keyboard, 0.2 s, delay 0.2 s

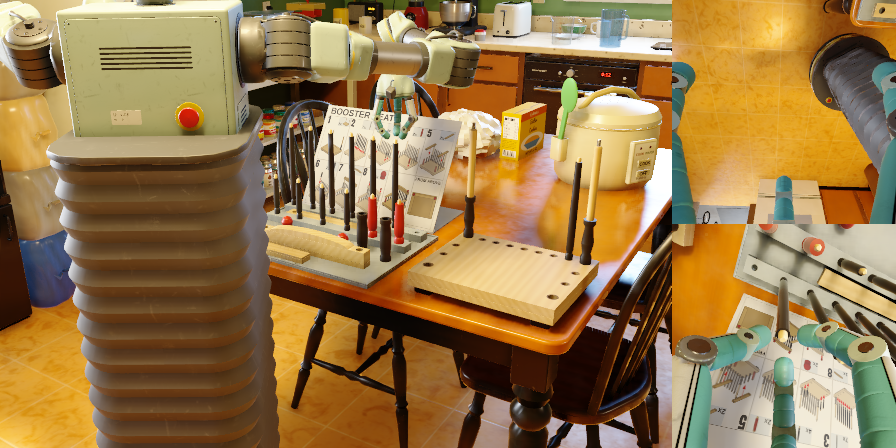R 135 438 1727, 0 100 0, -75 0 66, 26, tips 0 -21 146, 18 11 146, -18 10 146. L -551 248 1763, 0 100 0, 100 0 -2, 142, tips 0 82 147, 71 -41 147, -71 -41 147. Base. Camera 712, -1 36 93, 100 2 0

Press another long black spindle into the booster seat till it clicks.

R> f8 x15 thumb 0 5 0 index -8 -4 0 middle 2 -1 0
